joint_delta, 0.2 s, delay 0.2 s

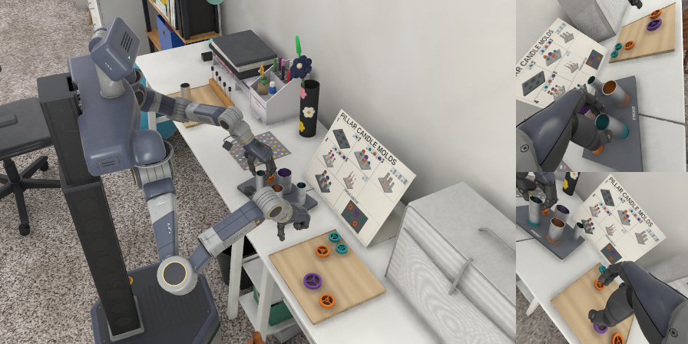R joints 88 62 -77 105 75 -73 -15, 444 -346 162, 0 1 -100, 91 42 1, 57, tips 15 10 125, 23 82 125, 7 82 125, -10 40 66, -21 39 59. L joints 29 51 -78 100 40 -71 21, 476 -5 107, 0 0 -100, -76 65 0, 29, tips 16 -24 124, 24 -68 125, 6 -68 125, -10 -43 56, -22 -42 51. Torso joints 521. Base. Camera -19 -1336 1323, 26 72 -65, 94 -35 -1

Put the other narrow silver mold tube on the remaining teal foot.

R500500500500500500500499t500500500i500500500m500500500r500500500l500501500 L505484488490486517493485t501485497i499508498m500507498r500500500l501500500 B500500500
